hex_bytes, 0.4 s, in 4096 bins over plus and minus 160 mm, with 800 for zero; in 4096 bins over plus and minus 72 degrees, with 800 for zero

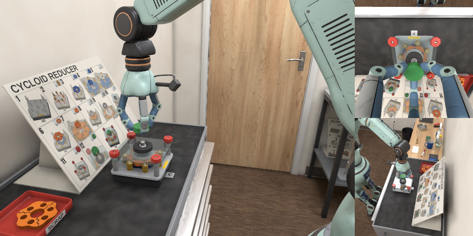R -92 281 643, 0 100 0, -69 0 -73, 32, tips 0 -23 145, 20 12 145, -22 13 145. Base. Camera 1380, 0 37 93, 100 0 0

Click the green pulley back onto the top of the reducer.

8177FD8C680A80A7FFE09800800800800800800800800800800800800
